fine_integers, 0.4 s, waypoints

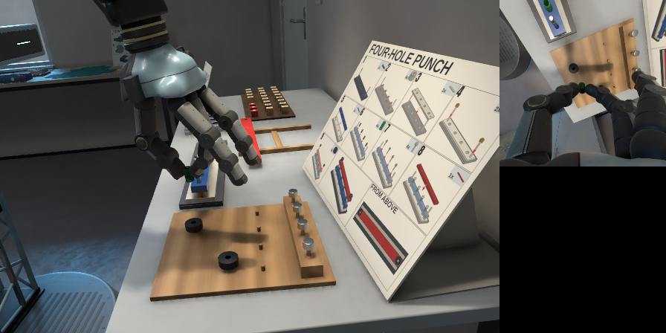R 635 -277 139, 13 3 -99, 94 -32 12, 9, tips 0 -18 175, 30 95 177, 0 14 178, -30 97 176. Base. Camera 768 -801 360, -7 91 -40, 100 4 -8
63467,-27703,13868,25052,17982,1985,864,0,-1794,17547,3034,9457,17652,0,1400,17761,-3034,9711,17595,0,0,0

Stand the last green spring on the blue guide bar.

62017,-12853,15041,25260,18703,3371,0,0,-1202,17343,3034,9448,17659,0,533,17421,-3034,9703,17601,1,0,2
